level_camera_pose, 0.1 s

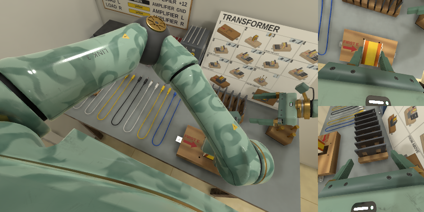R 382 509 289, -74 58 35, 42 -1 91, 110. L 186 469 129, 18 91 38, 91 0 -42, 46. Base. Head 25 60. Camera 575, 0 86 51, 100 0 0
R595627322426558535542499591110 L547617282518591538591500458046 B500500500 E500500

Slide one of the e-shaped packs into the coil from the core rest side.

L547617282518591538591500458037 E501500
